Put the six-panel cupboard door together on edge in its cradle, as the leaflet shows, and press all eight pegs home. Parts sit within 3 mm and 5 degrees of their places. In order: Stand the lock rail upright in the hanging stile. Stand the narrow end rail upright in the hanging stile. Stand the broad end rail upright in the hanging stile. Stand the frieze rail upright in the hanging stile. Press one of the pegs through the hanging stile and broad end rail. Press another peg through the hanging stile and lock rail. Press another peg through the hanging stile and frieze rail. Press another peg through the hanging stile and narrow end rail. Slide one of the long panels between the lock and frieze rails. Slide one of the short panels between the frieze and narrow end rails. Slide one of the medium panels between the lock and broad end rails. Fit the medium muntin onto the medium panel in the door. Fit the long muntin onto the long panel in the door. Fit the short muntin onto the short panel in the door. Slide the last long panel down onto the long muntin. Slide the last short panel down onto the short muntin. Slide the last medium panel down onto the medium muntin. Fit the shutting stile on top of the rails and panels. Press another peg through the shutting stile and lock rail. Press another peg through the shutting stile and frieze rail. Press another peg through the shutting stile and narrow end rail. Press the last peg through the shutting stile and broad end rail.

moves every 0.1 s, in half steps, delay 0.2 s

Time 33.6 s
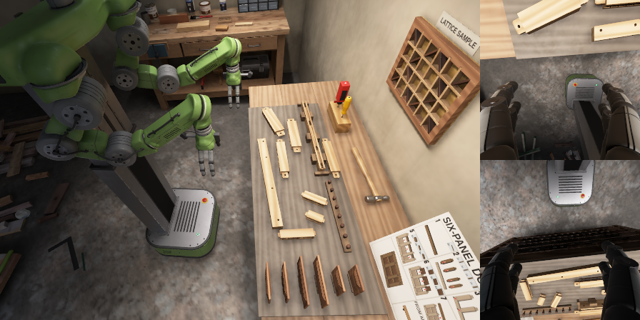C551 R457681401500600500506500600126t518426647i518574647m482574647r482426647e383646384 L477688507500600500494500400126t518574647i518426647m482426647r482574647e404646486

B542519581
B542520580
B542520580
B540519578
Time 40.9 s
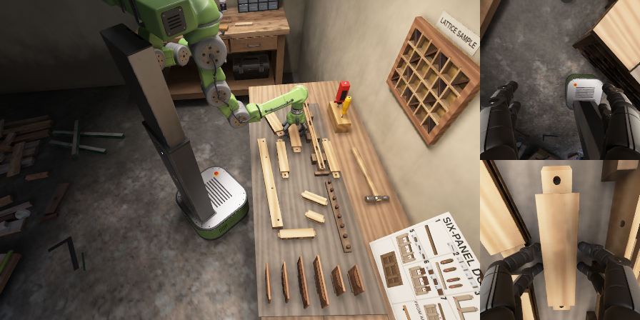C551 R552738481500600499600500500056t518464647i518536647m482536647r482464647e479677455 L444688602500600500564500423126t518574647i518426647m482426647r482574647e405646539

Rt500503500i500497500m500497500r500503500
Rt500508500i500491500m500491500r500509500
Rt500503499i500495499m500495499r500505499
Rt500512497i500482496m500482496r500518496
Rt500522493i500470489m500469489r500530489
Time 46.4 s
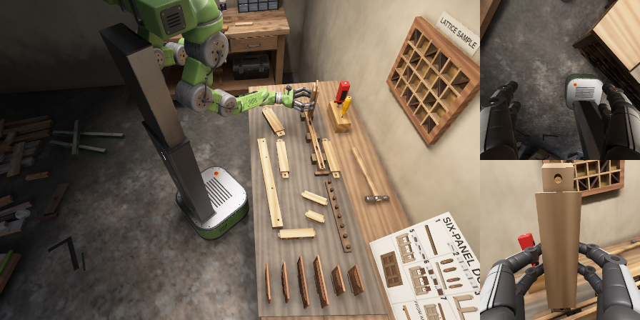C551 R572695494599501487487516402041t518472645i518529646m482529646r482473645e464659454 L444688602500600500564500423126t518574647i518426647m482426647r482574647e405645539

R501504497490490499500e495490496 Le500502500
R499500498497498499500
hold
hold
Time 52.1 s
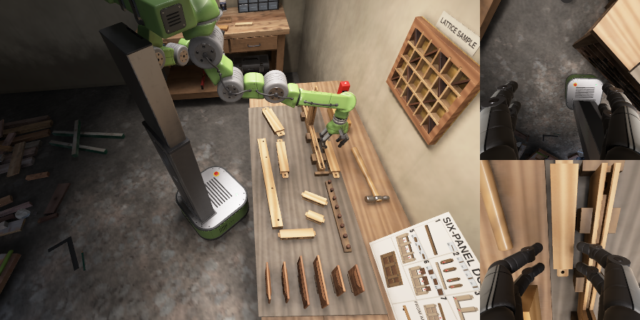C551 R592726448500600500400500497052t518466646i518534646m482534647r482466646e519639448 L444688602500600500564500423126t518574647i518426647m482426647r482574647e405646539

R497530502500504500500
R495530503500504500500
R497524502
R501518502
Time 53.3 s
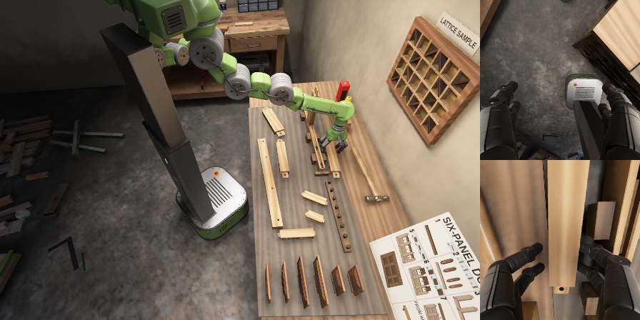C551 R594738449500600500400500499053t518466646i518535646m482534647r482466646e524643449 L444688602500600500564500423126t518574647i518426647m482426647r482574647e405646539

Rt500502500i500497500m500497500r500502500
Rt500508500i500492500m500492500r500508500
Rt500512500i500488500m500488500r500512500
Rt500505500i500499500m500496500r500504500
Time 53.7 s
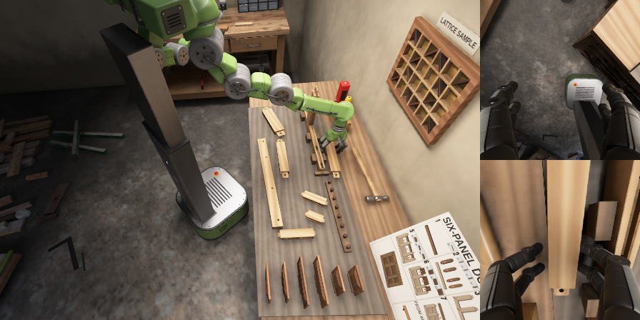C551 R594739449500600500400500499051t518467646i518534646m482533647r482466646e524643449 L444688602500600500564500423126t518574647i518426647m482426647r482574647e405646539

Rt500505498i500490497m500491497r500510497
Rt500515494i500474491m500476491r500525491
Rt500525490i500461483m500463483r500538483
Rt500524490i500462483r500538483
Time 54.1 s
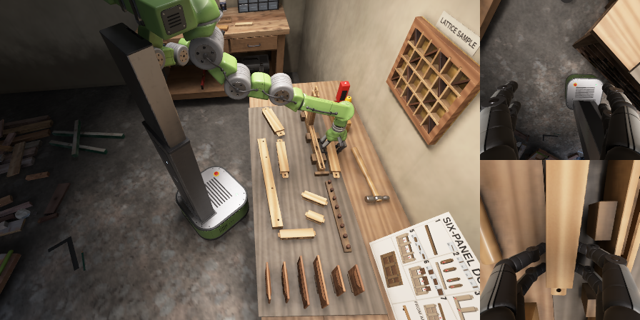C551 R594739449500600500400500499040t518474646i518530646m482527646r482471647e524643449 L444688602500600500564500423126t518574647i518426647m482426647r482574647e405646539

Rt500524490
Ri500464484
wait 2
R497490499
R497480499499500498500e488508503
R497468499496498493500e467524504
R496458500491496486500
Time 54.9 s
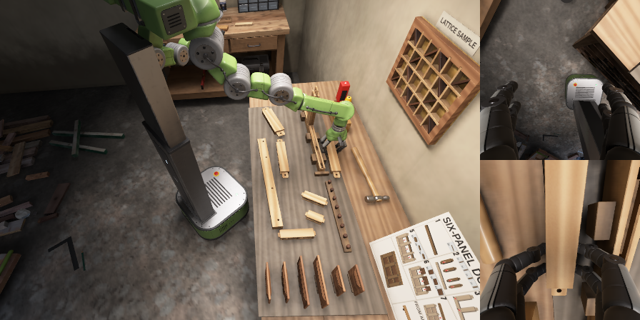C551 R594738449500600500400500499035t518476645i518526645m482524645r482473646e524643449 L444688602500600500564500423126t518574647i518426647m482426647r482574647e405646539

R491456496483492473500
R486460492473490460500
R482468490466488453500
R483472485463486448500
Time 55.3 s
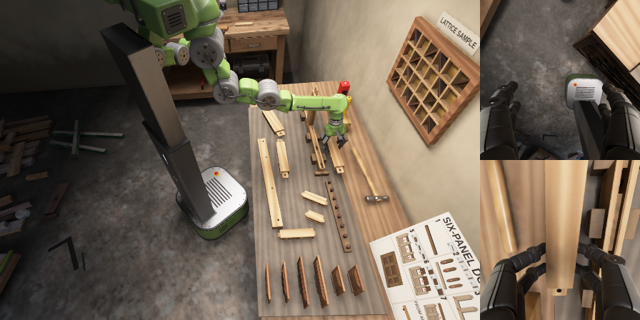C551 R594730448512599493401512495035t518476645i518526645m482524645r482473646e511649450 L444688602500600500564500423126t518574647i518426647m482426647r482574647e405645539

R483476480459486446500
R483478477455488448500
R481478474454488449500
R482478471452488450500
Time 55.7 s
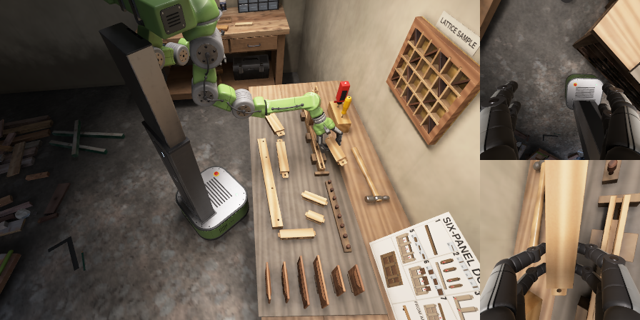C551 R591723443553579468415547476035t518476645i518527645m482524645r482473646e486661452 L444688602500600500564500423126t518574647i518426647m482426647r482574647e405645539

R478478469447488453500
R476478465445486457500
R474478462443482462500
R472478459442482468500
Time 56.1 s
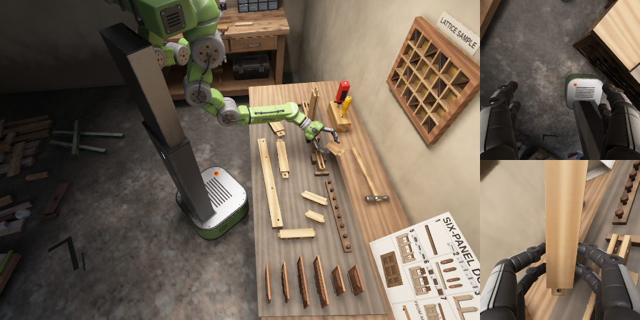C551 R588718437575546452434559453035t518476645i518527645m482524645r482473646e468669451 L444688602500600500564500423126t518574647i518426647m482426647r482574647e405645539

R469476458440478476500
R467478459441474485500
R470486467451472493500
R476492477463474502500
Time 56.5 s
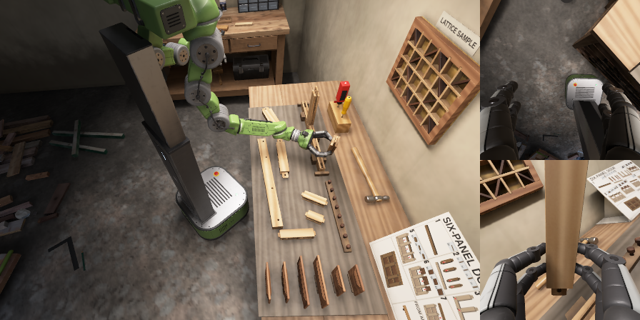C551 R582710427590502456459540418035t518476645i518527645m482524645r482473646e458675448 L444688602500600500564500423126t518574647i518426647m482426647r482574647e405645539

R477494479470478505500
R479496482473478505500
R484498486475476506500
R488502489479476508500
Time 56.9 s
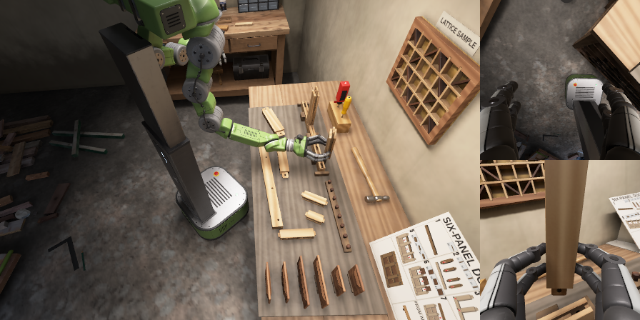C551 R578708423596494472474518405035t518476645i518526645m482524645r482473646e450676450 L444688602500600500564500423126t518574647i518426647m482426647r482574647e405645539

R488502489482476509500
R489506493482478509500
R492508495486478509500
R496506498492484505500
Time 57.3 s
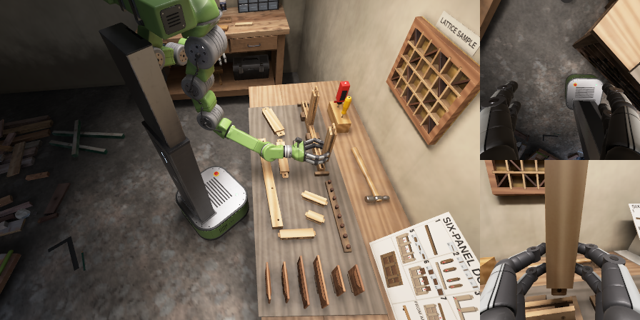C551 R575708420600497492492499400035t518476645i518526645m482524645r482473646e449676453 L444688602500600500564500423126t518574647i518426647m482426647r482574647e405645539

hold
R500498500498498501500
R499498498
hold
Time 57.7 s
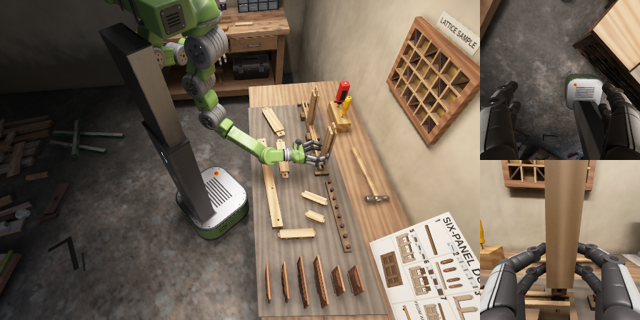C551 R574710421600500501501494400035t518476645i518526645m482524645r482473646e451676454 L444688602500600500564500423126t518574647i518426647m482426647r482574647e405645539

hold
R498500501500502500500
R497506502500506500500
R497514502
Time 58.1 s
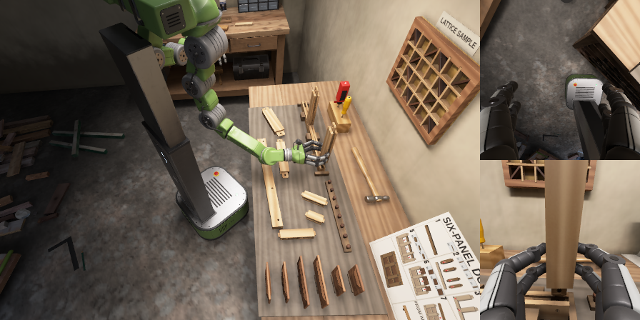C551 R574710420600500501501493400035t518476645i518526645m482524645r482473646e452675454 L444688602500600500564500423126t518574647i518426647m482426647r482574647e405645539

R498518501500502500500
R499522498500502500500
R497530499m500466485r500538482
R497532499
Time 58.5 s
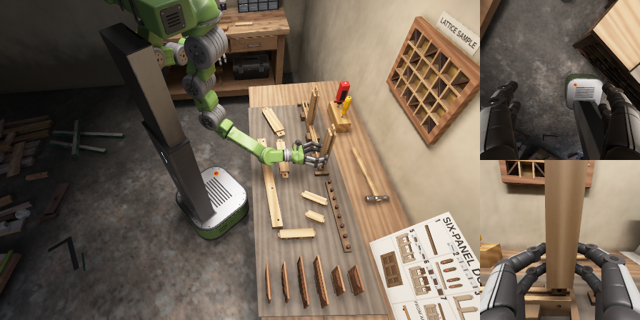C551 R574712421600500499499493400035t518476645i518526645m482524645r482473646e451676453 L444688602500600500564500423126t518574647i518426647m482426647r482574647e405645539

R497528499
R497516499
hold
R497500499
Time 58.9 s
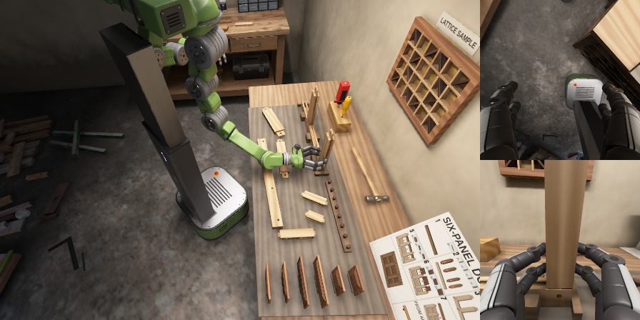C551 R574719421600500498498493400035t518476645i518526645m482524645r482473646e454677452 L444688602500600500564500423126t518574647i518426647m482426647r482574647e405645539

hold
hold
R497496499
R497486499
R497472499
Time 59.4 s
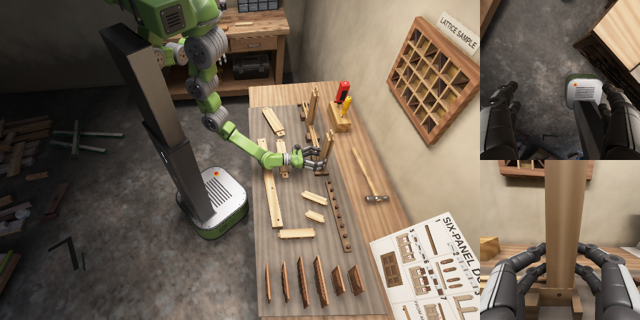C551 R574720421600500498498493400035t519476645i518527645m482524645r482473646e454677452 L444688602500600500564500423126t518574647i518426647m482426647r482574647e405645539

R497460499
R498454497494500499500
R497454492484500501500
R499462487467500500500
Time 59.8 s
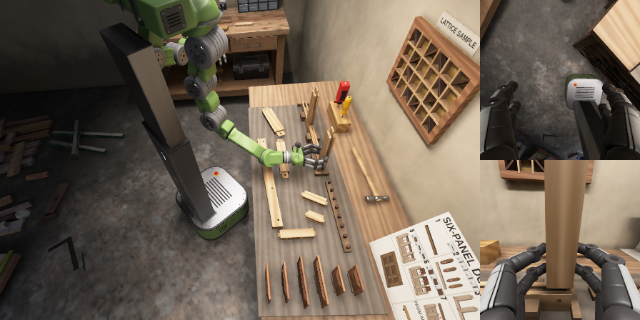C551 R574715421600501498498493400035t518476645i518527645m482524645r482473646e452676453 L444688602500600500564500423126t518574647i518426647m482426647r482574647e405645539

R499474479450500499500
R500480474438498499500
R500482474433500499500
R500480477433500499500
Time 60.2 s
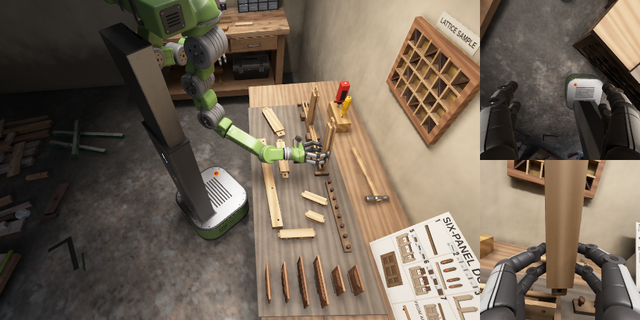C551 R574707419600500498498475403035t518476645i518527645m482524645r482473646e450675454 L444688602500600500564500423126t518574647i518426647m482426647r482574647e405645539

R498476478435500498500
R498474478435500498500
R498474482435500498500
R498474485433500499500
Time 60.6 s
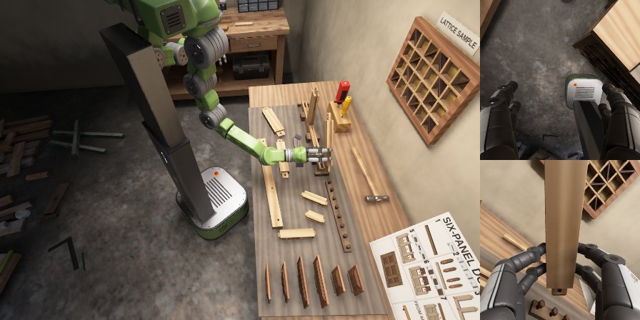C551 R574703413600499499498427432035t518476645i518526645m482524645r482473646e452676454 L444688602500600500564500423126t518574647i518426647m482426647r482574647e405645539

R498472489433500499500
R499472491436500500500
R499472494436502500500
R496472498435500498500
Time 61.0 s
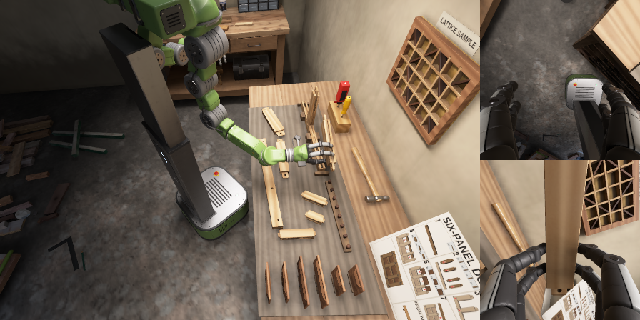C551 R574697410600498500498403477035t518476645i518526645m482524645r482473646e453676454 L444688602500600500564500423126t518574647i518426647m482426647r482574647e405645539

R497472502435500498500
R499474506435500498500
R500476507435500498500
R499478510435500498500
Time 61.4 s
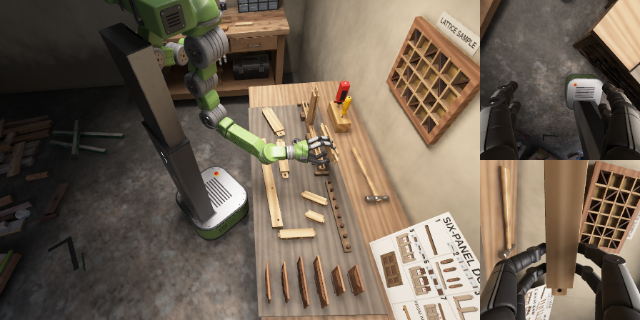C551 R574691409600498501498404527035t518476645i518526645m482524645r482473646e452676455 L444688602500600500564500423126t518574647i518426647m482426647r482574647e405645539

R499482513434500501500
R498484515433500499500
R497486518435500498500
R497490521435500498500
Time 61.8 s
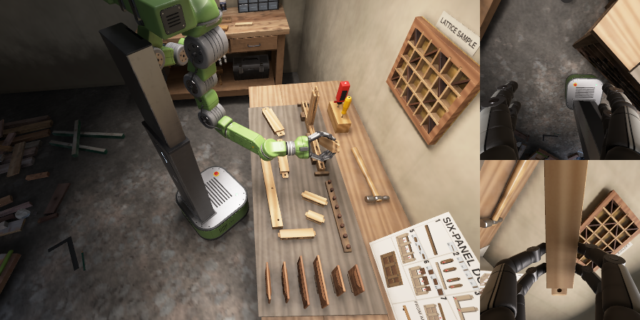C551 R574687412600498502498429571035t518476645i518526645m482524645r482473646e450676456 L444688602500600500564500423126t518574647i518426647m482426647r482574647e405645539

R498494523435500498500
R498498523438500499500
R498502520441500499500
R498506515456500502500
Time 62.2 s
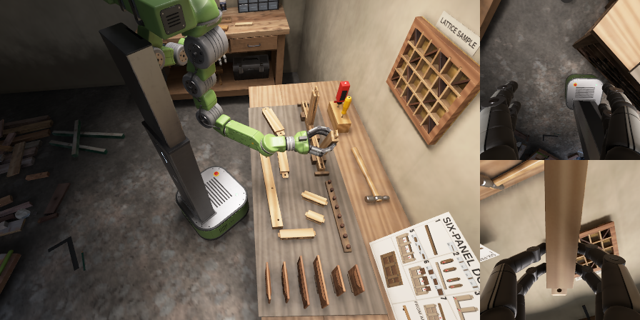C551 R574685417600498502497472596035t518476645i518527645m482524645r482473646e448676457 L444688602500600500564500423126t518574647i518426647m482426647r482574647e405645539

R498508508477498500500
R498506504492498498500
hold
R499500498500500500500
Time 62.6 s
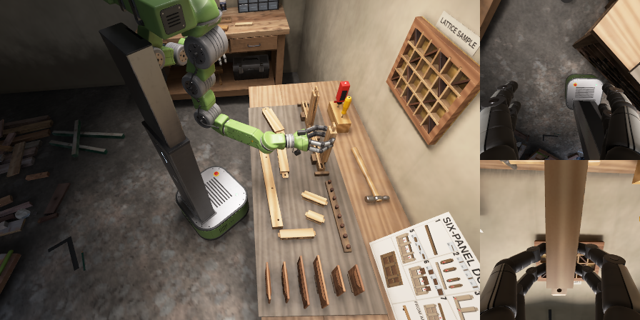C551 R574686420600500503497505600035t518476645i518527645m482524645r482473646e446676457 L444688602500600500564500423126t518574647i518426647m482426647r482574647e405645539

hold
hold
R497500499
R497506499500502500500
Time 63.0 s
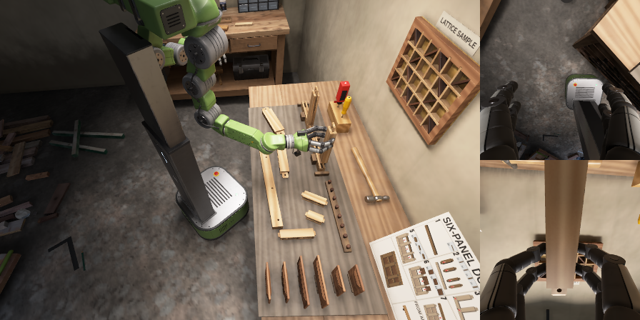C551 R574687420600499503497507600035t518476645i518527645m482524645r482473646e446676457 L444688602500600500564500423126t518574647i518426647m482426647r482574647e405645539

R499510498
R499510498
R499508498
R497510499
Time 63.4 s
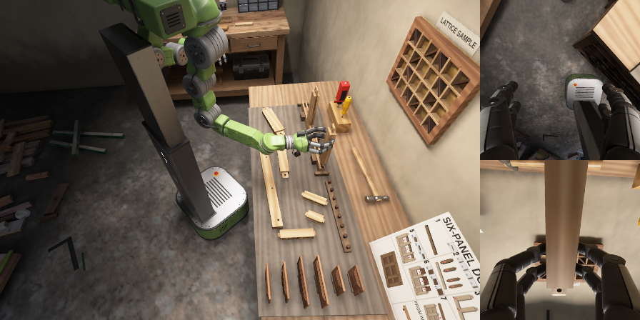C551 R574689420600500503498507600035t518476645i518527645m482524645r482473646e446676457 L444688602500600500564500423126t518574647i518426647m482426647r482574647e405645539

R497510499
R497510499
R497510499
R497510499
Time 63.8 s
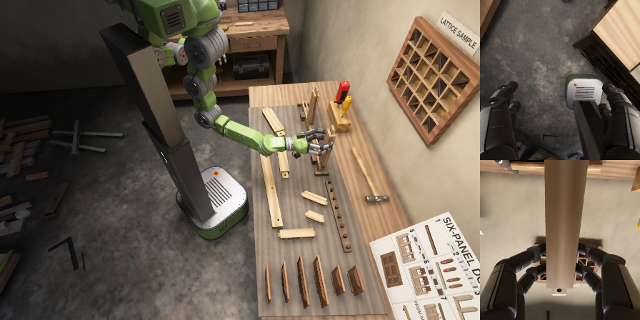C551 R574691420600500503498506600035t518476645i518527645m482524645r482473646e446677457 L444688602500600500564500423126t518574647i518426647m482426647r482574647e405645539

R499510498
R499510498
R499510498
R497510499
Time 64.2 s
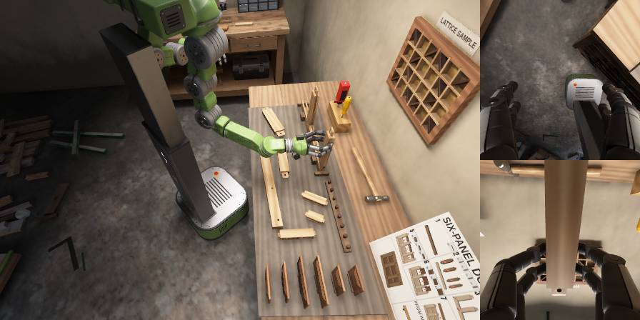C551 R574694420600500503497507600035t518476645i518527645m482524645r482473646e447677457 L444688602500600500564500423126t518574647i518426647m482426647r482574647e405645539

R497508499
R497508499
R499510498
hold
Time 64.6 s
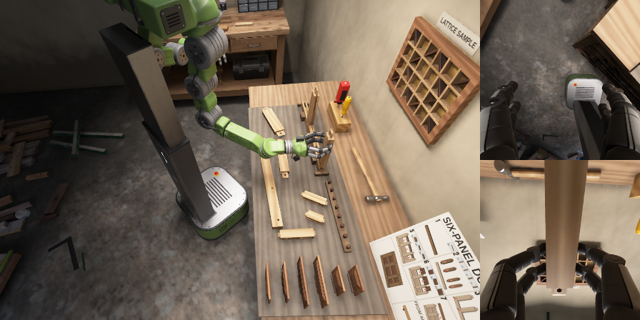C551 R574696420600500503497507600035t518476645i518527645m482524645r482473646e447677456 L444688602500600500564500423126t518574647i518426647m482426647r482574647e405645539

hold
hold
R499500498
hold
hold
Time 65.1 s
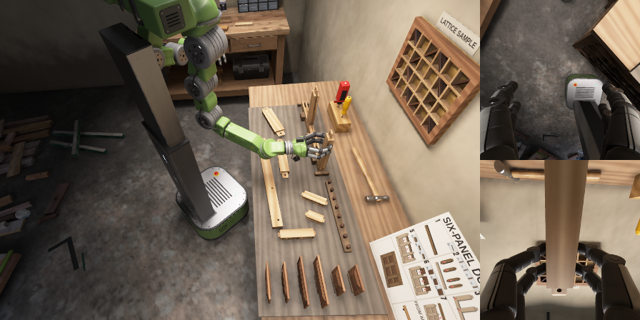C551 R574696420600499503497507600035t518476645i518527645m482524645r482473646e447677456 L444688602500600500564500423126t518574647i518426647m482426647r482574647e405645539

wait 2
Rt500514495i500479494m500480494r500523492
Rt500501500i500498500m500498500r500502500
Rt500499500i500501500m500501500r500499500
Rt500499500i500501500m500501500r500499500
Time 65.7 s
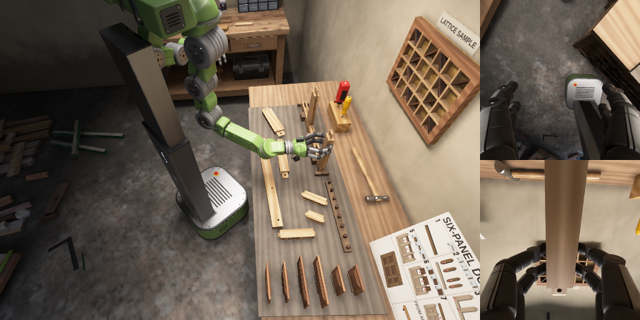C551 R574696420600500503498506600036t518475645i518527646m482525646r482473646e447677456 L444688602500600500564500423126t518574647i518426647m482426647r482574647e405645539

Rt500498500i500501500m500501500r500499500
Rt500498500i500501500m500501500r500498500
Rt500495500i500504500m500506500r500495500
Rt500495500i500505500m500507500
Rr500497500
Rt500498500i500501500m500502500
R494498499t500499501
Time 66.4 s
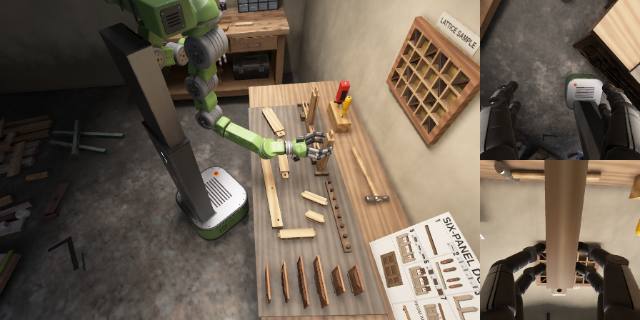C551 R574697420600500503498506600047t518469646i518532646m482531646r482467646e447677456 L444688602500600500564500423126t518574647i518426647m482426647r482574647e405645539

R483500499t500499501
R468502499502502499500
R455504495509504499500
R454506491521510496500t500495500i500505501m500505501r500495501
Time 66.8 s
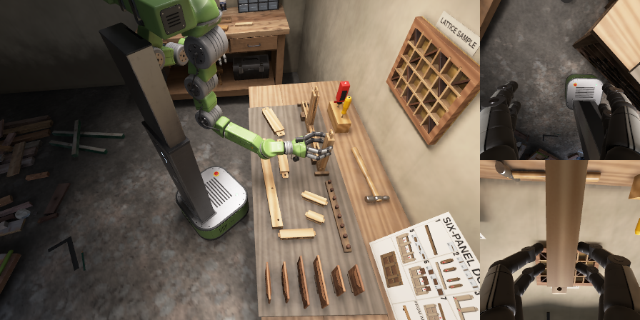C551 R573697420600500503497507600051t518467646i518534646m482533646r482466646e446677457 L444688602500600500564500423126t518574647i518426647m482426647r482574647e405645539

R465510489538518493500t500492500i500507501m500508501r500493501
R478512488549522488500m500507500
R489514486554524485500i500504500r500496500
R494516487556524484500t500499500
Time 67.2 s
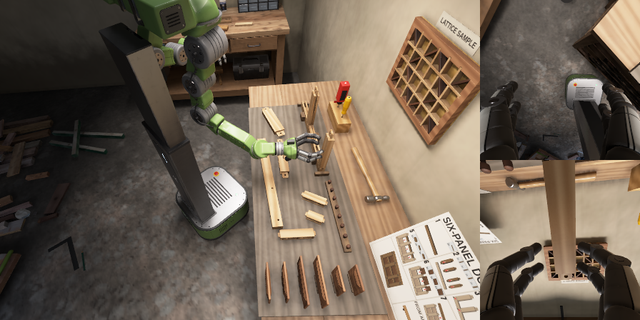C551 R564698418600497494505490599059t518462647i518537647m482537647r482463647e440676462 L444688602500600500564500423126t518574647i518426647m482426647r482574647e405645539

R495516489553522483500
R495516489555522482500
R495518489557522478500
R494518490554520478500
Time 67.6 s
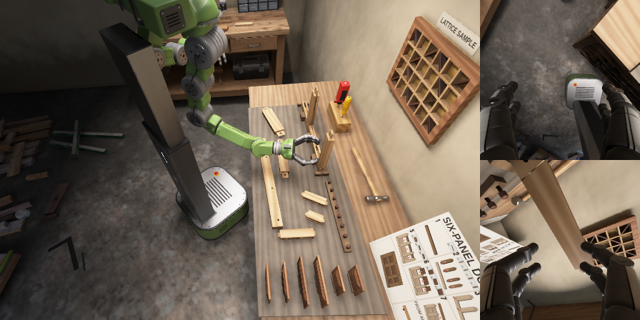C551 R562702416597492475518450585066t518459647i518541647m482541646r482459647e437676459 L444688602500600500564500423126t518574647i518426647m482426647r482574647e405645539

R495514492534514486500
hold
R498500497
hold
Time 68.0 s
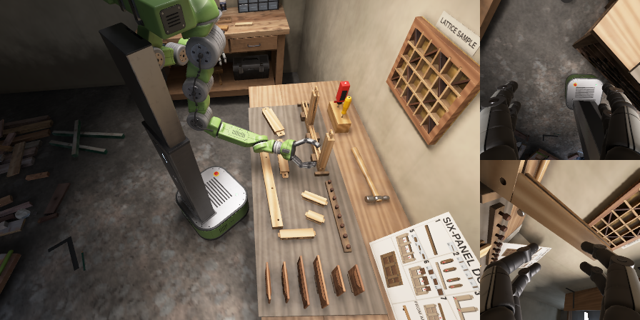C551 R562705414591491460518422559066t518459647i518541647m482541646r482459647e437676454 L444688602500600500564500423126t518574647i518426647m482426647r482574647e405645539

hold
hold
R498508497525508487500
R496516493550518474500
R494522494557520471500
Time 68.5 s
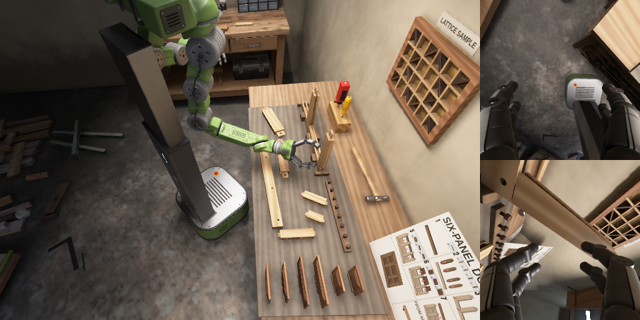C551 R561705413590491458518420557066t518459647i518541647m482541646r482459647e437676454 L444688602500600500564500423126t518574647i518426647m482426647r482574647e405645539

R494522499556520469500
R494522501554520466500
R493520504555518463500
R492518510554518462500
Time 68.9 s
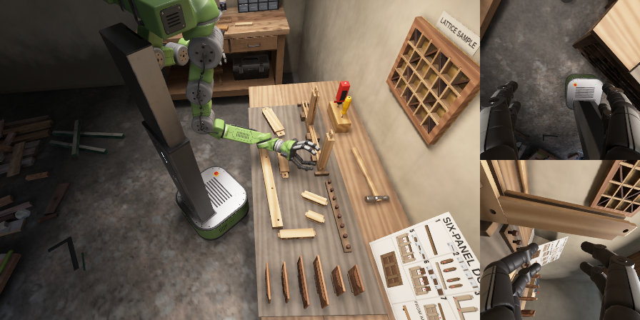C551 R560710413581492442502401516066t518459647i518541647m482541646r482459647e441678449 L444688602500600500564500423126t518574647i518426647m482426647r482574647e405645539

R491516513552518463500
R491516515551518461500
R490514518550518459500
R490512522549518458500
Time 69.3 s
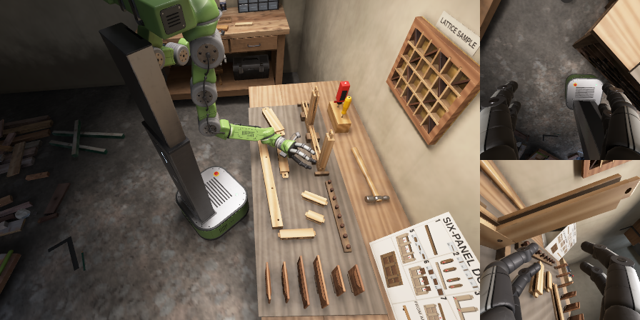C551 R558714415570497429472407477066t518459647i518541647m482541646r482459647e447679447 L444688602500600500564500423126t518574647i518426647m482426647r482574647e405645539

R489510524549518458500
R488510526549518458500
R488508529548518456500
R489506531545520455500
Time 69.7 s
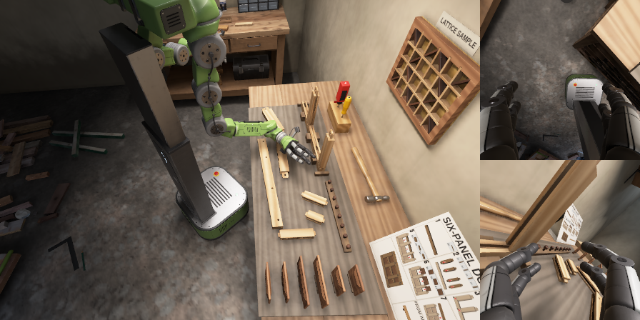C551 R555718420560504420441434453066t518459647i518541647m482541646r482459647e453679446 L444688602500600500564500423126t518574647i518426647m482426647r482574647e405645539

R489504531545520455500
R488504534545520455500
R487502536545520455500
R487502536545522455500
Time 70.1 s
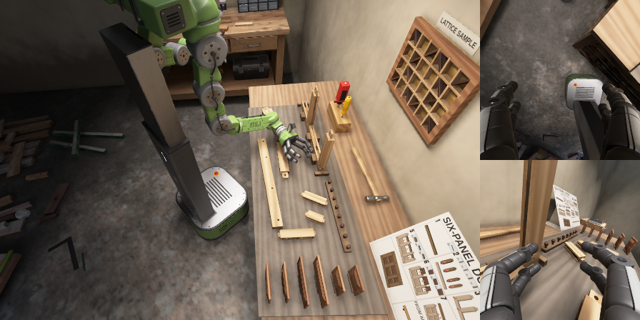C551 R552720427551515415418478447066t518459647i518541647m482541646r482459647e457680447 L444688602500600500564500423126t518574647i518426647m482426647r482574647e405645539

R487502536545524455500
R486500537543524456500
R487498539543526456500
R487498539545526455500
